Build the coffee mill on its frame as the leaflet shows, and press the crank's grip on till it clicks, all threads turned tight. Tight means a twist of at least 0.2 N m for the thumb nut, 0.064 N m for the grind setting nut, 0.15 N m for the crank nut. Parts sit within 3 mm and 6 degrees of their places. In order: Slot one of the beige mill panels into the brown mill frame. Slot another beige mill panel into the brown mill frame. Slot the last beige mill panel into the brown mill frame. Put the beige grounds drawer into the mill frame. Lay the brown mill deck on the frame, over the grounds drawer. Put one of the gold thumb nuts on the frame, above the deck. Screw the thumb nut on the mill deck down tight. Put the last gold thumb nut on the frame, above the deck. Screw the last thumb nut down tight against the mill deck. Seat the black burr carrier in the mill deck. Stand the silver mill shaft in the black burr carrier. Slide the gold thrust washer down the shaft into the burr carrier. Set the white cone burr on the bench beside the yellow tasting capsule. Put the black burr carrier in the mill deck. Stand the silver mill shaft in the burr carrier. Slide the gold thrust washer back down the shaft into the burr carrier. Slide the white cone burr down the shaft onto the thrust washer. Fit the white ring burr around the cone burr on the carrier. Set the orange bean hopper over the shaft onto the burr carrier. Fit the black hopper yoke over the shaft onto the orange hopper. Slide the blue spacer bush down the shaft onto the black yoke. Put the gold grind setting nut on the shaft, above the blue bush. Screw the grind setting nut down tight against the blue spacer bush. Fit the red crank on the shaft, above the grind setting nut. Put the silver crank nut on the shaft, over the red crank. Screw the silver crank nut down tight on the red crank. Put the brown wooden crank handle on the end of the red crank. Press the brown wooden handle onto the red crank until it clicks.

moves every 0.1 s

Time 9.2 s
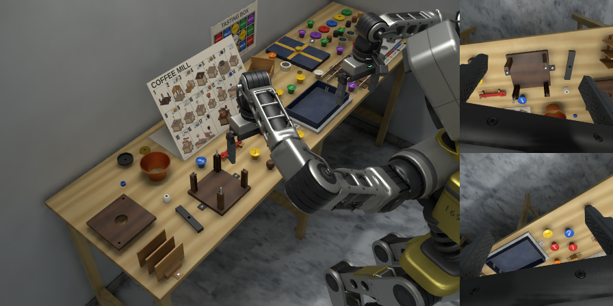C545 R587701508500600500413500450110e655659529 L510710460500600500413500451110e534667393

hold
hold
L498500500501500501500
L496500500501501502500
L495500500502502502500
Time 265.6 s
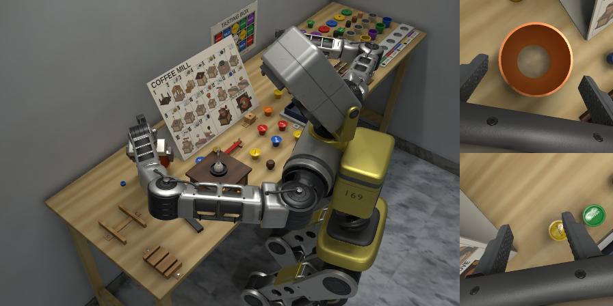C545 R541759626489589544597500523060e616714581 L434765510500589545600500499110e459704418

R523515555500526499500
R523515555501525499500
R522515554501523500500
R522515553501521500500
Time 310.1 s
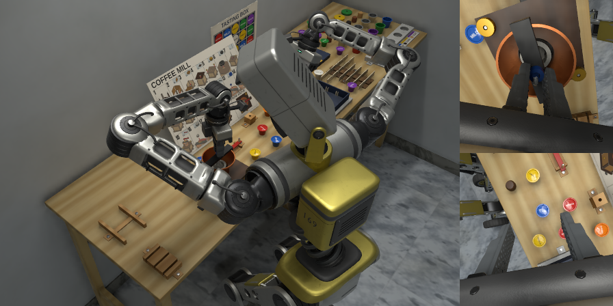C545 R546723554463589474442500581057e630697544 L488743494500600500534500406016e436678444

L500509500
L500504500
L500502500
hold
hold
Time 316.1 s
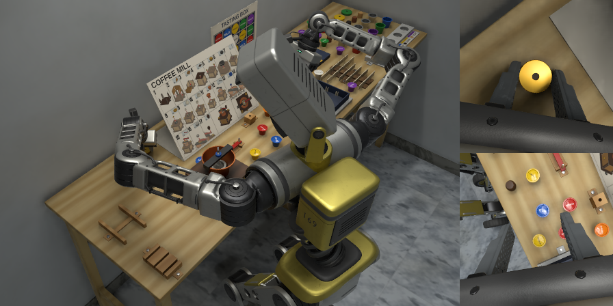C545 R546723554464589474442500581057e630697544 L421784544500589546600500500038e432712451

L505462496500495500500
L511453492500491500500
L518449487500488500500e497459484
L525451482499487500500e499460482
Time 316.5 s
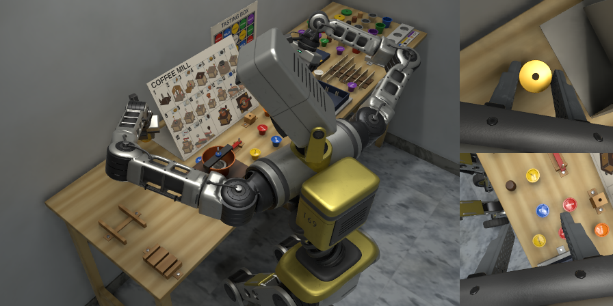C545 R546723554463589474442500581057e630697544 L426765541494589546599500512038e430699445

L531456477499485500500e501464481
L536461475500484499500
L540466473500483499500
L541469471499482499500
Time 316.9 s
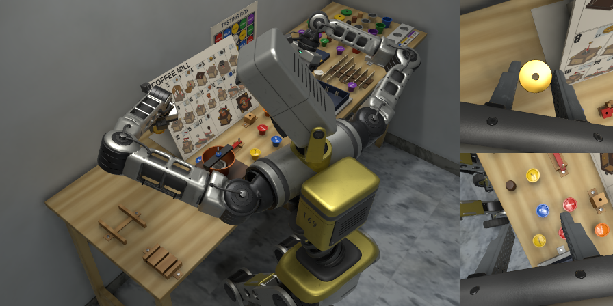C545 R546723554464589474442500581057e630697544 L441747530484589543594500535038e431685437

L543472470499481499500
L544473469499481500500
L545475469499482500500e516470502
L546478468500482499500e519469505
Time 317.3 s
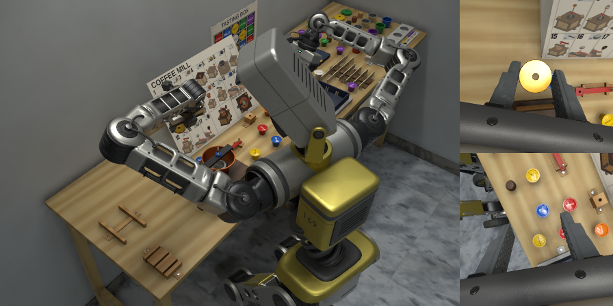C545 R546723554464589474442500581057e630697544 L459735516473589537580500560038e436673436

L547480468500482499500e521471508
L547482467499483500500e524472510
L548486467499485500500e527473512
L548490468499487499500e529474512
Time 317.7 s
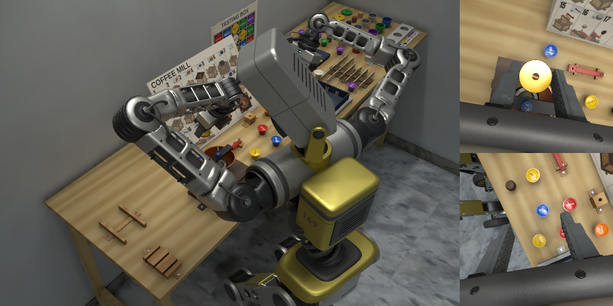C545 R546723554464589474442500581057e630697544 L479727501464588530563500578038e446660439

L542498472499489499500
L533506478499492499500
L521514486499495499500
L512517492499496499500
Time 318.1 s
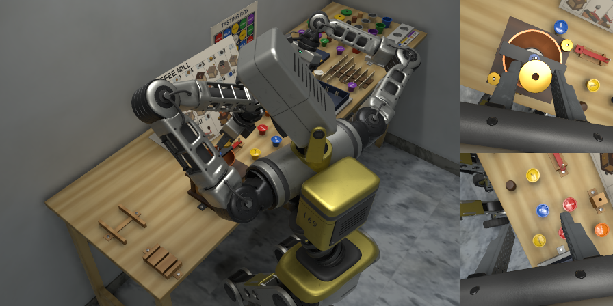C545 R546723554463589474442500581057e630697544 L493729491461589524552500585038e456653444

L505511497
hold
hold
hold
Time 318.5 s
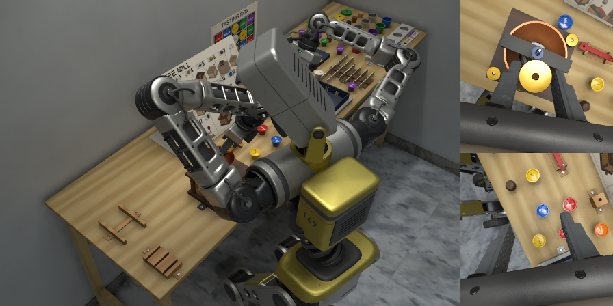C545 R546723554463589474442500581057e630697544 L494732490461589523551500586038e457654447

L493501505
L486501509
L484501509
L487502507
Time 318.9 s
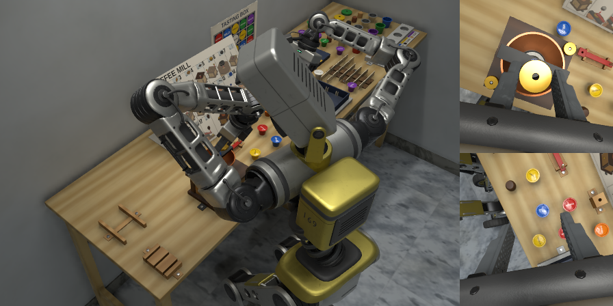C545 R546723554463589474442500581057e630697544 L489733493461589523551500586038e454656446

L492502505
L496503503
L499506501
L500508500
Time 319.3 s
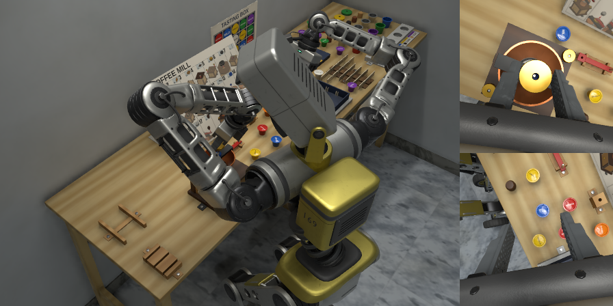C545 R546723554463589474442500581057e630697544 L487734495461589523551500586038e453657446

L501510499
L501510499
L500510500
L500509500
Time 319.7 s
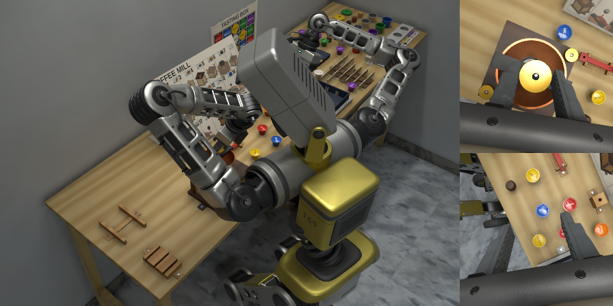C545 R546723554463589474442500581057e630697544 L487738495460589524551499586038e453658448

L500509499
hold
hold
hold
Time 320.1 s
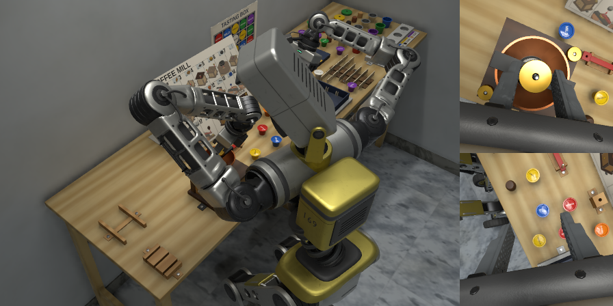C545 R546723554463589474442500581057e630697544 L487740495461589523551500586038e453659449

R494502494499499502460 L500500500500500500510
R486505487497499504500
R477509477494498508500 L500500499498500497500
R469512469490496512500 L501501500496500493500
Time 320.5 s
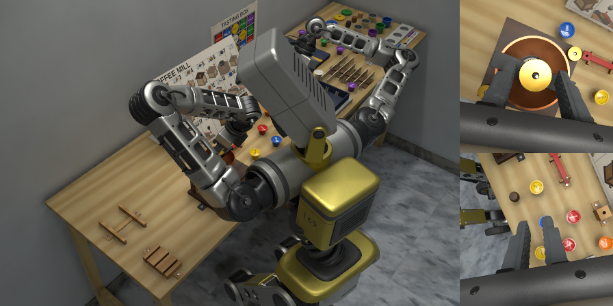C545 R540725548458585469440500580017e630698545 L487740494462590522551500586048e452659449

R464513464487494516500 L501502500493500487500e484511490
R461512462484494518500 L501502499490500483500
R461512461482493520500 L501502499489500481500
R461511461482493520500e486516509 L502502500490500481500
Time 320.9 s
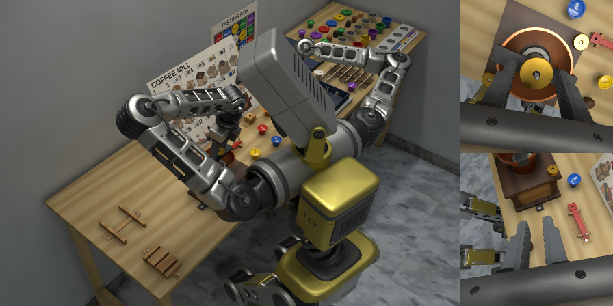C545 R524731532443563447433501574017e626704548 L488741494484598509551500586048e443666445

R462511461481494519500e479519512 L501502500492500486500
R463510462482494518500e472524512 L501501499495500491500
R466510464484494516500 L501500500498500495500
R468509467486495513500 L500500500499500499460
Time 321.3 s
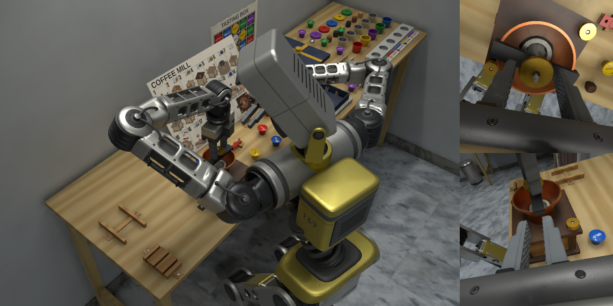C545 R507736516436531429426500567017e614714553 L488741494500600500551500586048e439672443

R476507474490497509500 L500500500500500500460
R485505483494499505500 L500501500500504500462
R493502492 L500502500500525500500
R497501498 L500503500500547500500e494510504
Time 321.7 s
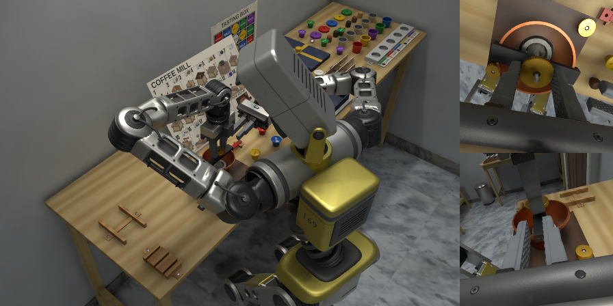C545 R500738508436517425424500565017e607722555 L488741494500600500563500577038e439673443

L500504500500557500500
L500504500500559500500
L500504500500559500500
L500504500500559500500e495513502
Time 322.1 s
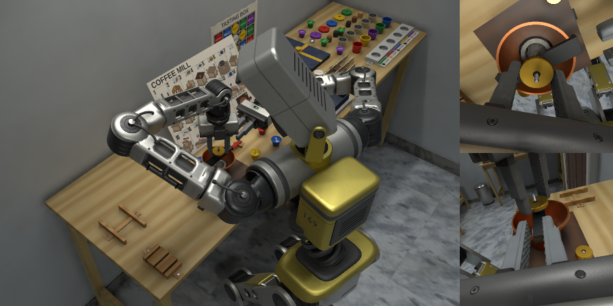C545 R500738508436517425424500565017e606721555 L488741494499600500600501502038e436679445

L500504500500560499500e496512501
L500503500500560499500
R500499500 L500503500500559499500
L501503500500559500500
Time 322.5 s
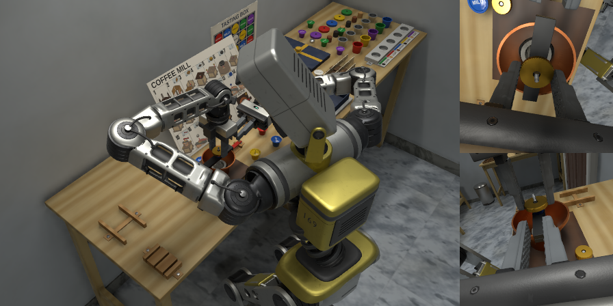C545 R500738508436517425424500565017e606721555 L488741494500600500565501424038e434684446

R500500500 L501503500499560500500e497511504
L500503500499560500500
L500503499500559500500
L500503499500559500500e497511501
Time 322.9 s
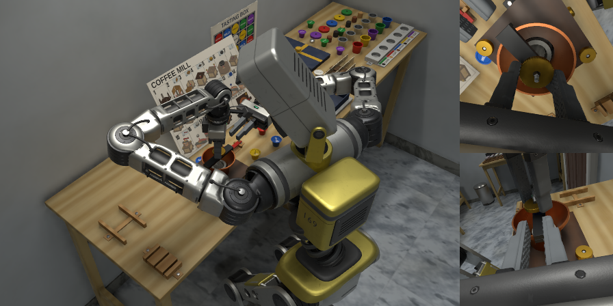C545 R500738508436517425424500565017e606721555 L488741494500600501481500402038e433689447

L500503500499560500500
L500503500499560500500
L500503500499559500500e498509502
L500503500500559500500
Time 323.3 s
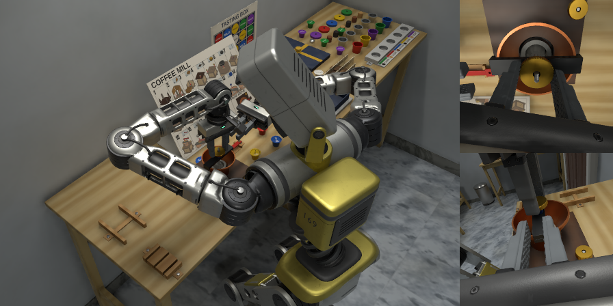C545 R500738508436517425424500565017e606721555 L488741494499600500412500452038e433692448

L501503500500560500500
L501503500500560500500
L501502500499559499500e499508502
L501501500499555499500
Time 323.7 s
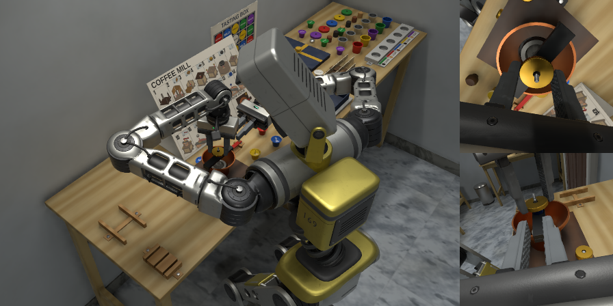C545 R500738508436517425424500565017e606721555 L488742494499600500408499538038e432696449

L501501499500535499500
L501501499500513500500
hold
L500500500
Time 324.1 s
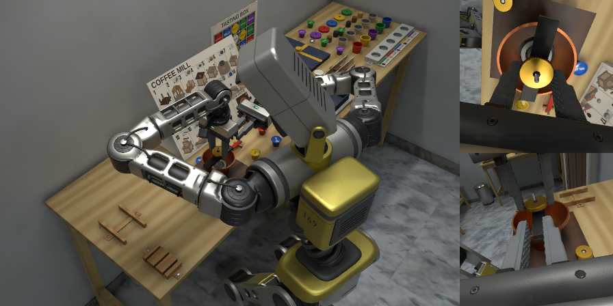C545 R500738508436517425424500565017e606721555 L488742494499600501424499565038e432697450

L500500500500500499510
L500500500500500499509
hold
hold
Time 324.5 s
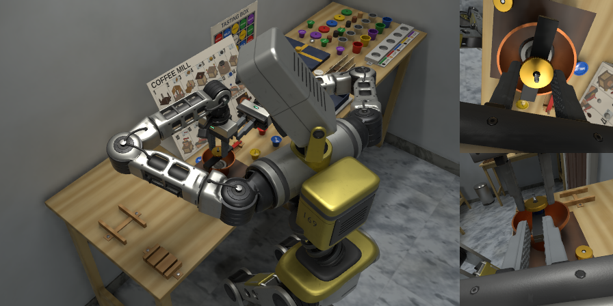C545 R500738508436517425424500565017e606721555 L488742494500600501424500565038e432698449

hold
hold
L500501500500496500500
L500500500500475500500
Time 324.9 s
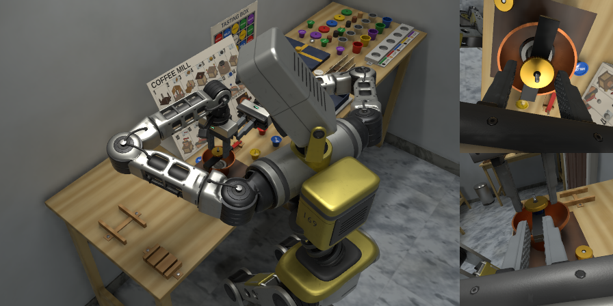C545 R500738508436517425424500565017e606721555 L488742494500600500422500563047e432698449

L500500500500453500500
L500500500500443500500e501491498
L500500500500441500500
L500500500500441500500e501489497
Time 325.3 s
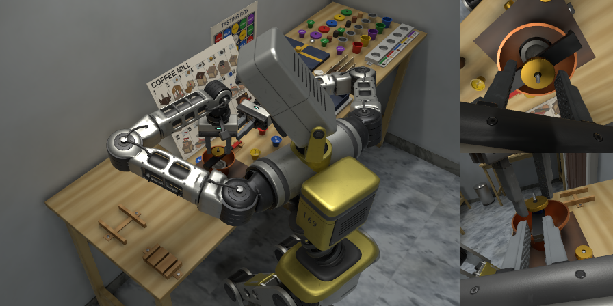C545 R500738508436517425424500565017e606721555 L488742494500600500401500490047e432694449

L500500500500441499500
L500500500500440499500
L500500500500440500500e501490497
L500500500500441500500
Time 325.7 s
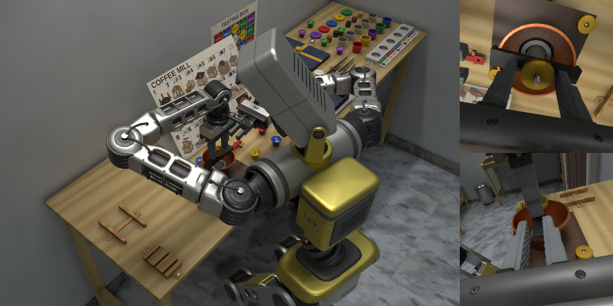C545 R500738508436517425424500565017e606721555 L488742494500600500446500416047e433690448

L500500500500441500500e502488497
L500500500500441500500
L500500500500441500500
L500500500500441500500e502489496
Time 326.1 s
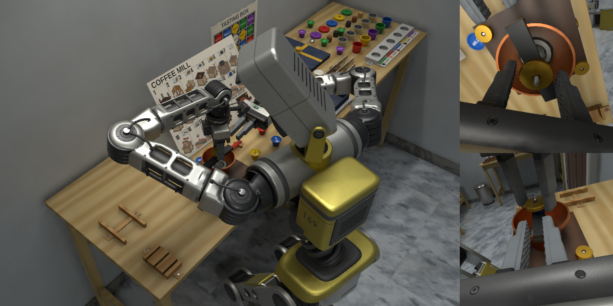C545 R500738508436517425424500565017e606721555 L488742494500600500531500405047e434686447

L500500500500441500500
L500500500501441500500
L500500500501441500500e504487496
L500500500500441500500
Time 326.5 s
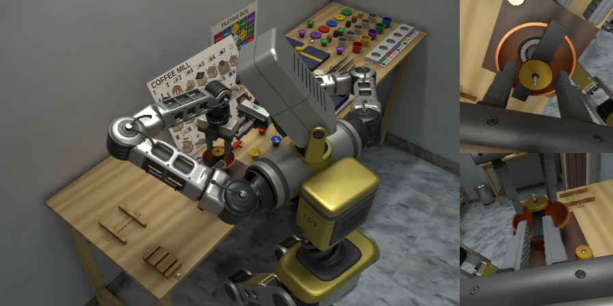C545 R500738508436517425424500565017e606721555 L488742494500600500594500465047e435680445

L500499500500441500500
L500500500500441500500
L500500500500441500500e506486497
L500500500500441500500
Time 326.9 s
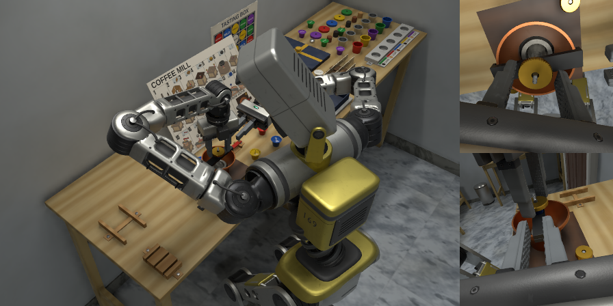C545 R500738508436517425424500565017e606721555 L488742494500600500586500551047e438675444

L500500500501440500500
L500500500500440499500e508485496
L500500500500441499500
L500499500500441500500
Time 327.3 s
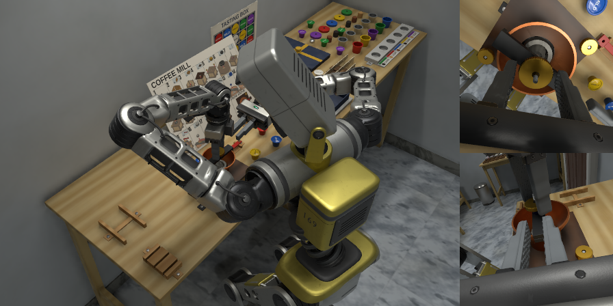C545 R500738508436517425424500565017e606721555 L488742494500600500514500599047e441669442

L500500500500445500460
L500500500500466500460
L500500500500488500460
L500500500500498500490
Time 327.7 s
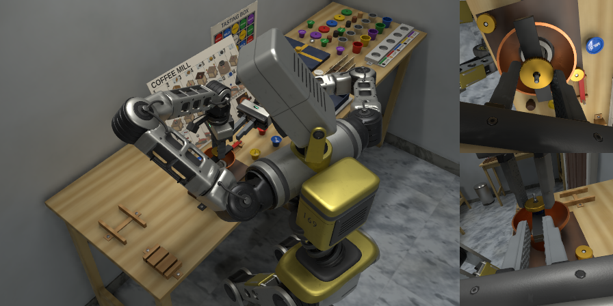C545 R500738508436517425424500565017e606721555 L488742494500600500462500592038e443665441

L500500500500504500490
L500501500500526500490
L500503500500548500500
L500503500500557500500e492514504
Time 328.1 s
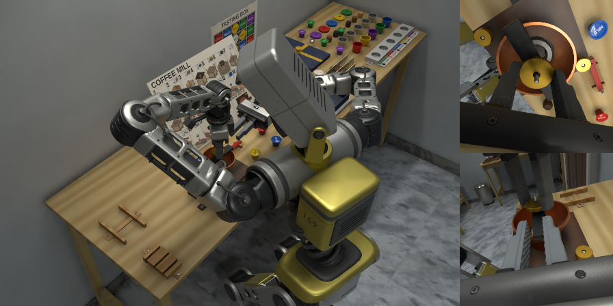C545 R500738508436517425424500565017e606721555 L488742494500600500498500600038e441668442

L500503500500559500500
L500503500500560500500
L500503499499560500500
L500503499499560500500e494514504
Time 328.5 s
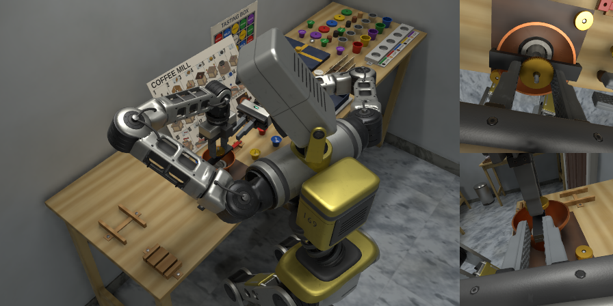C545 R500738508436518425424500565017e606721555 L488742494500600500576500565038e438674444

L500503499500560500500
L500503499500560500500
L500503500499560500500
L500503500499560500500e496512504
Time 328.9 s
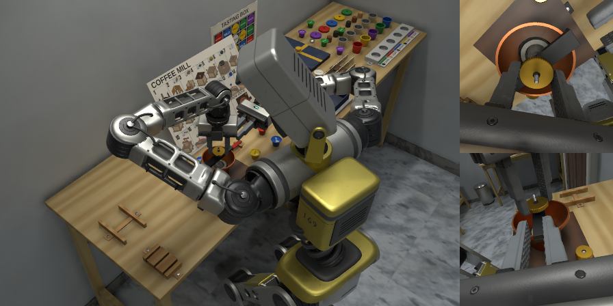C545 R500738508436517425424500565017e606721555 L488742494500600501598500481038e435680445

L500503500500560500500
L500503499500560500500
L500503499500560500500e497512503
L500503500499560500500
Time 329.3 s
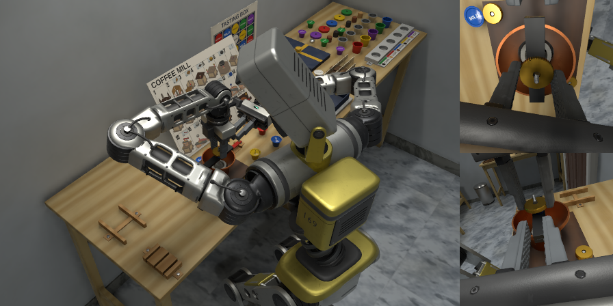C545 R500738508436517425424500565017e606721555 L488742494500600501547501412038e434685446

L500503500499560500500
L499503500500560500500e498511502
L499503499500560500500
L500503499500560500500
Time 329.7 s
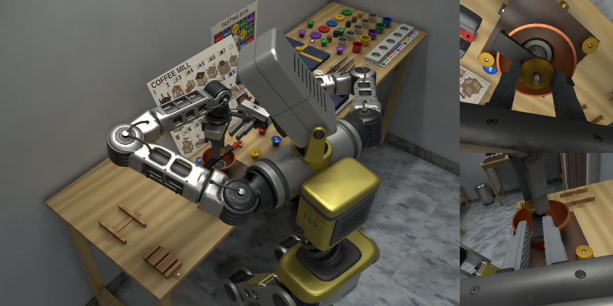C545 R500738508436517425424500565017e606721555 L488742494500600500461500408038e433689447

L500503500500560501500
L500503500499561501500e498509503
L500503500499561500500
L500503500500560500500
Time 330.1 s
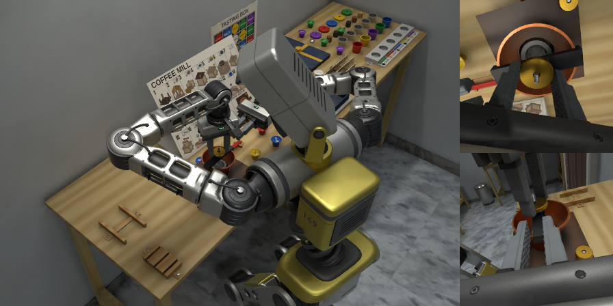C545 R500738508436517425424500565017e606721555 L488742494500600500403500474038e433693448

L500503500500560500500e499509502
L500501500500560500500
L500500500500556500500
L500500500500535500500
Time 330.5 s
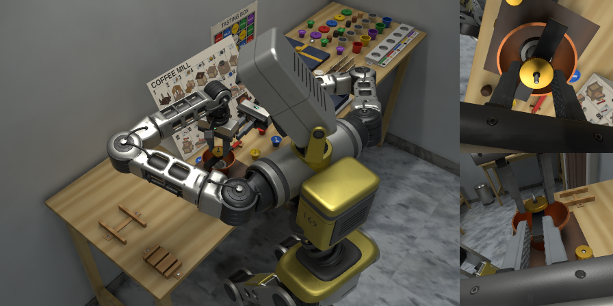C545 R500738508436517425424500565017e606721555 L488742494500600500418500557038e432697449

hold
L500500500500502500500
hold
hold
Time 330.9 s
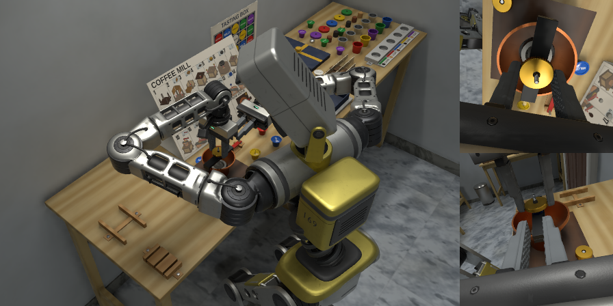C545 R500738508436517425424500565017e606721555 L488742494500600500425500566038e432698450

L500500500500500500510
L500500500500500500509
hold
hold
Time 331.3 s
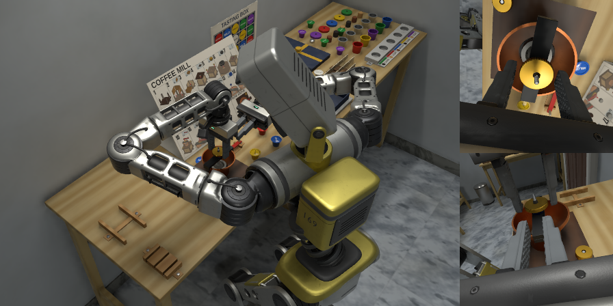C545 R500738508436517425424500565017e606721555 L488742494500600500425500566047e432698449

L500500500500495500500
L500500500500475500500
L500500500500453500500e501491498
L500500500500443500500
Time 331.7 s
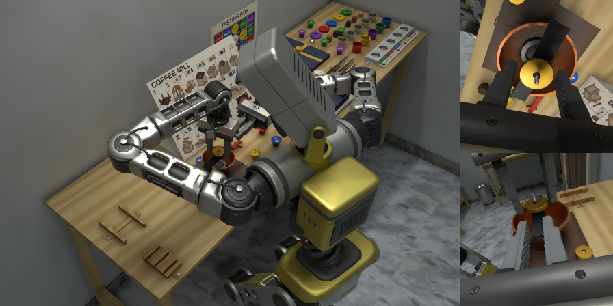C545 R500738508436517425424500565017e606721555 L488742494500600500406500535047e432696449

L500500500500441499500
L500500500500440499500e501490497
L500500500500440500500
L500500500500441500500
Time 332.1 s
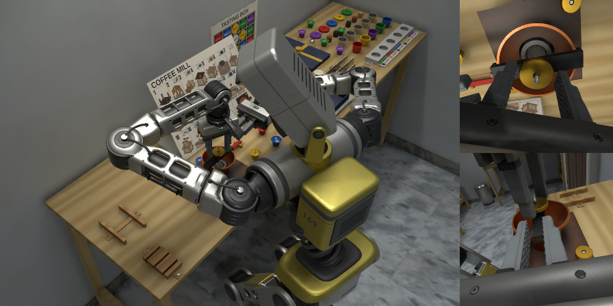C545 R500738508436517425424500565017e606721555 L488742494500600500414500448047e433692448

L500500500500441500500e501490497
L500500500500441500500
L500500500500441500500
L500500500500440500500e502489497
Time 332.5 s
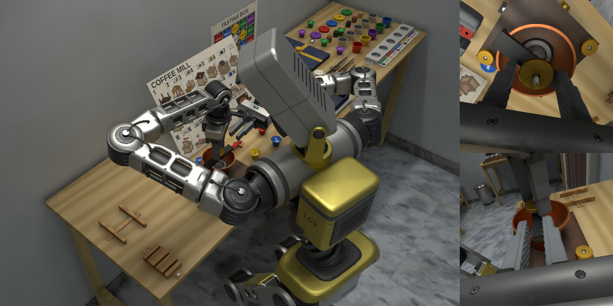C545 R500738508436517425424500565017e606721555 L488742494500600500486500401047e433688447

L500500500500440500500
L500500500501441500500
L500500500501441500500e503488496
L500500500500441500500
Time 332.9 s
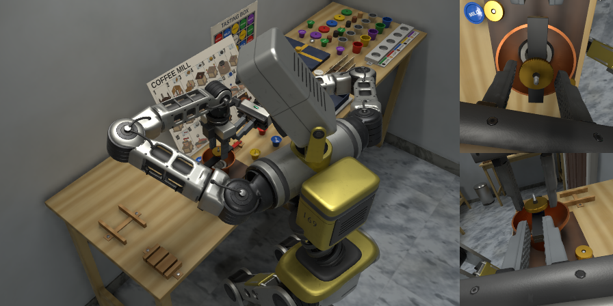C545 R500738508436517425424500565017e606721555 L488742494500600500569500427047e435683446

L500500500500441500500
L500500500500441500500e504487496
L500500500501441499500
L500499500500440500500
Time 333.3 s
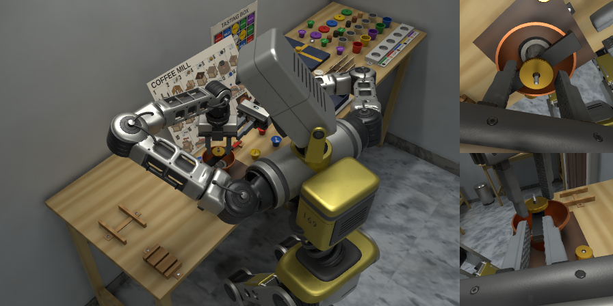C545 R500738508436517425424500565017e606721555 L488742494500600500600500508047e436678444

L500500500500440500500e506486497
L500500500500441500500
L500500500500441500500
L500500500500441500500e508484497
